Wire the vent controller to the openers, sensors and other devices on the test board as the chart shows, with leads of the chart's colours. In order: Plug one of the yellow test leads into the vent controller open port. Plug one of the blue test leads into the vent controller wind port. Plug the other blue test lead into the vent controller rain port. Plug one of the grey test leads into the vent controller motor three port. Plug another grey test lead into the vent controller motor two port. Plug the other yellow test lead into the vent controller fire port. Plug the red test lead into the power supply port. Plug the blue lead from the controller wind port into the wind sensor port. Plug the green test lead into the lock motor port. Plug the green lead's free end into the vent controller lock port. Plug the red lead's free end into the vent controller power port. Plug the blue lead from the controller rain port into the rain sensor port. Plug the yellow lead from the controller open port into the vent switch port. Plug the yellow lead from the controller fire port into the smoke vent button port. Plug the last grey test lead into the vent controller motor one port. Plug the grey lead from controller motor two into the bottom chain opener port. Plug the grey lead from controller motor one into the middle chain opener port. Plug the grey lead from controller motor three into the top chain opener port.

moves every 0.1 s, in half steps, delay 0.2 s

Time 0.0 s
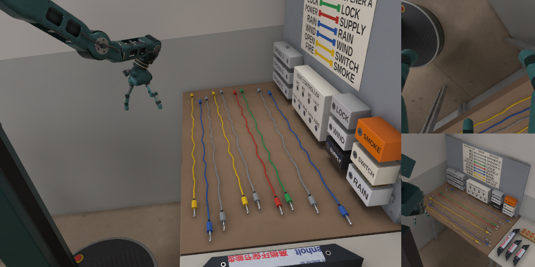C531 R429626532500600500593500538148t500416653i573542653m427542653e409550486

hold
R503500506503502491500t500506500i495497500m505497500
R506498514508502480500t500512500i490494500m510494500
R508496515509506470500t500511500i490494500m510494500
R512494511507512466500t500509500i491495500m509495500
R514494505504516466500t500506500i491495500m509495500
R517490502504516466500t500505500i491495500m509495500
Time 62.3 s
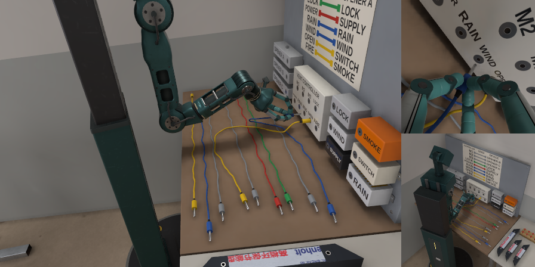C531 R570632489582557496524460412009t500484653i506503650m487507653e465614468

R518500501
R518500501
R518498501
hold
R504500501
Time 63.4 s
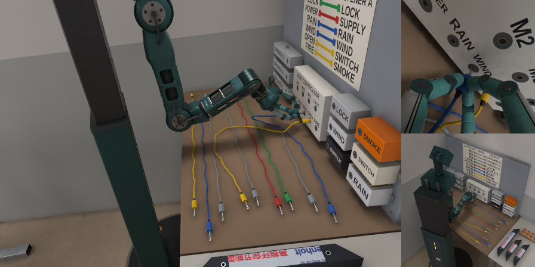C531 R575631489582557496524460412009t500484653i506503650m487507653e471613469

R506502500t500516492i490494493m518490489
R508502500t500514493i493496496m515491491
R510502501t500515492i491495494m517490489
R510502501t500517491i490494493m519489488
Rt500518491i489494493m520488487
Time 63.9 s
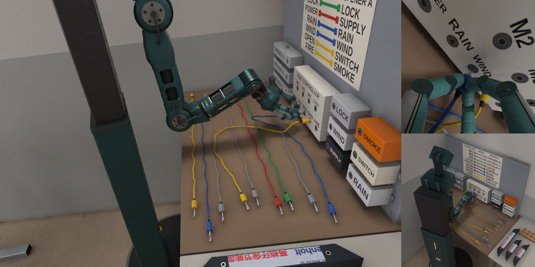C531 R576631489582557496524460412006t500484653i504502648m488507652e471613469

hold
Rm519488487
R503502500
Rt500510495i494496496m511493494
Rt500501500i499500500m501499500
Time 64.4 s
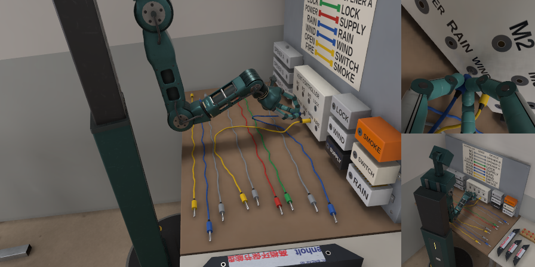C531 R577631490582557496524459412006t500484653i504502648m488507652e472613469

Rt500499500i501500500m499500500
Rt500499500i502501500m499501500
Rt500498499i503502500m499501499
Rt500498499i503502500m498501499
Rt500494500i509505502m494503500
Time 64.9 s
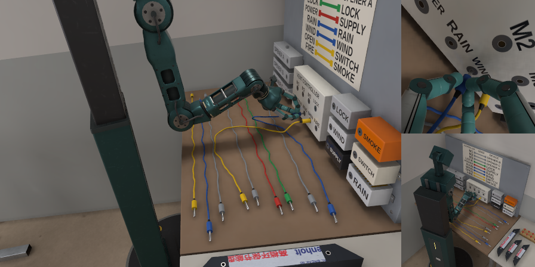C531 R577632489582557496524460412010t500482653i505503648m486508653e472613469

Rt500495500i510506503m494504500
Rt500498500i510506503m496502500
hold
R499502499501500496500
R496506499501498484500i502501501
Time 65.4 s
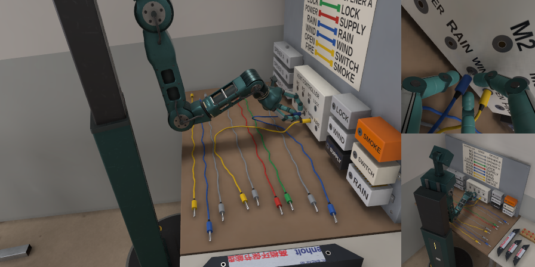C531 R577632489582557496524460412026t500477653i516509651m481511652e472613469

R492510500500496473500
R490510502500494467500
R489510500502494469500
R492510500502496469500
R493510499502498474500
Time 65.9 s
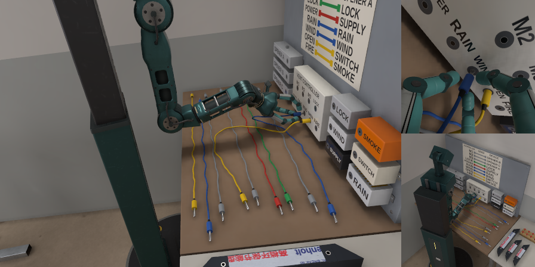C531 R576633490591541499519456412028t500477653i519511652m481511652e464613468

R496506499501498484500
hold
hold
Rt500505500i496498500m503498500
hold
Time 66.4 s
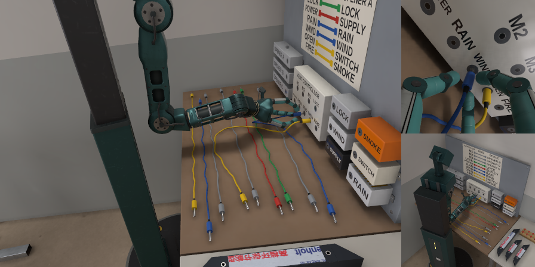C531 R575634489596527501514455412028t500477653i519511652m481511652e456613468

Rt500505500i496498500m503498500
Rt500505500i496498500m503498500
Rt500505500i496498500m503498500
Rt500505500i496498500m503498500
Rt500500499i498499500m504498501
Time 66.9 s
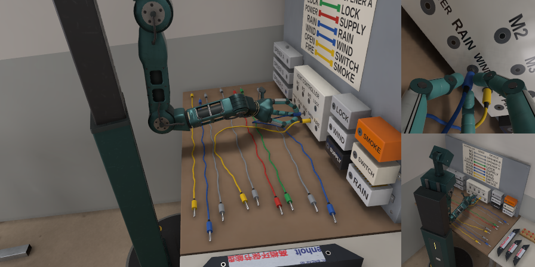C531 R575634489596527501514455412016t500484653i514508652m485509652e456613468

Rt500500499i500500499m504498500
Rt500505498i495497498m503498498
Rt500514494i486492492m512493492
Rt500518491i480488487m517490488
Rt500516492
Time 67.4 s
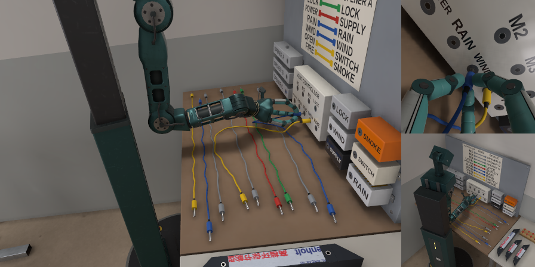C531 R575634489596527501514455412012t500486653i513507653m487507652e456613468

R503500500i481489488
R508500500
R514500500t500516491i480488487m518490488
R518500501t500518490i478487485m520488486
R524500501t500520488i476485483m522487484
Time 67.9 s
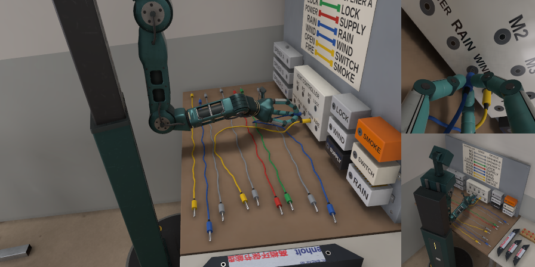C531 R576634490596527501514455412010t500488652i512507652m488507651e457613468

R527500500t500521488i475485482m523486483
R531500499i475485483
R533500500i475485483
R527500500
R520500499
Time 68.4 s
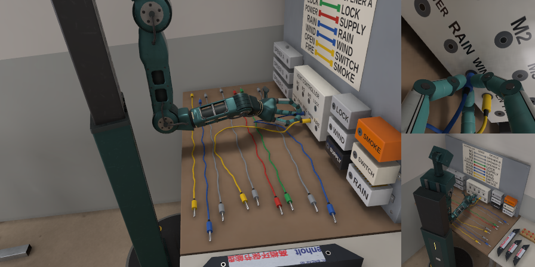C531 R579634490596527501514455412009t500488652i511506651m489507651e460613468

R517500499
R508500500
R504500498
R504500498
hold
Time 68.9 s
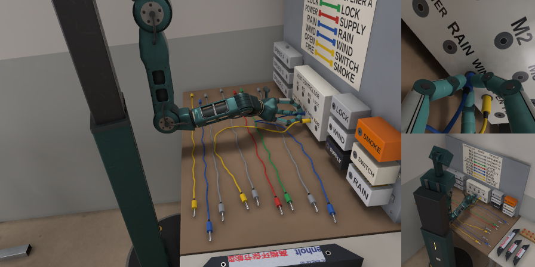C531 R579634490596527501514455412009t500488652i511507651m489507651e461613468

R504500498
hold
Rt500512494i485491491m514492492
Rt500501499i498499499m501499499
Rt500499500i501500500m499500500
Rt500499500i501501500m499501500
Rt500499500i501501500m499501500
Rt500498500i502501500m498501500
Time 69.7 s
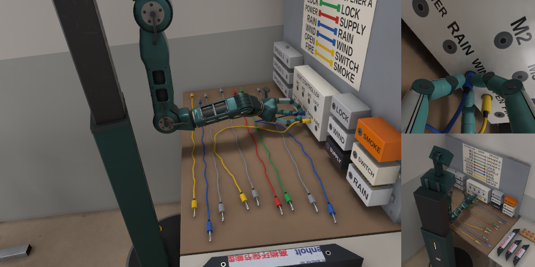C531 R579634490596527501514455412013t500486652i513507652m487507651e460613468

Rt500493499i505503500m495503500
Rt500493499i506504500
Rt500495500i504502501m497502501
Rm498501501
R499498501
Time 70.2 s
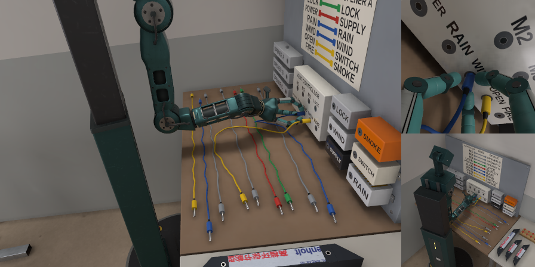C531 R579634490596527501514455412025t500479652i518510652m483510651e461613468

R494496500
R486490500
R476480502
R471468508500498497500
R472454515500496494500
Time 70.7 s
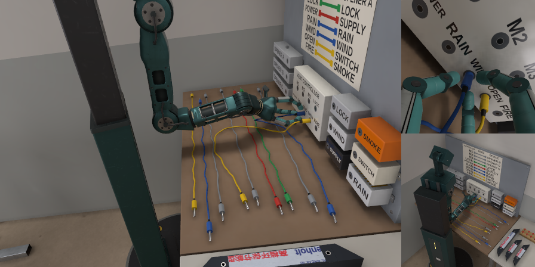C531 R578633490596527501514455412027t500478652i519511653m482511652e459613468

R470450532500488492500
R464456556498478493500
R455466578497470494500
R449472587497466497500
R446478590497464497500
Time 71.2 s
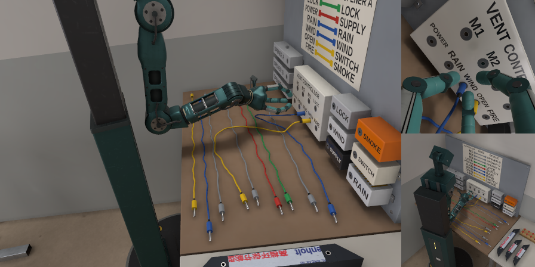C531 R569621499597522512521453414027t500478652i519511653m481511652e453613467

R442484588496462499500
R438490587494460500500
R434494583496460502500
R431496580496460502500
R428500575496460502500
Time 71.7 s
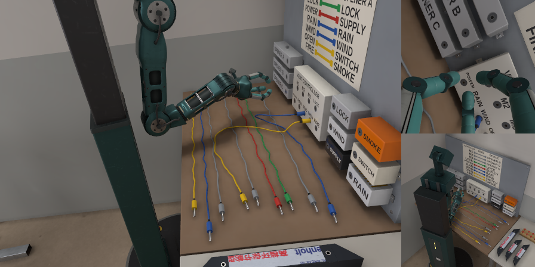C531 R553617523588523542547450428027t500478652i519511653m481511652e451612463

R425502569493460502500
R422506564493462502500
R420508559494462503500
R418512552493460504500
R417514545490460505500
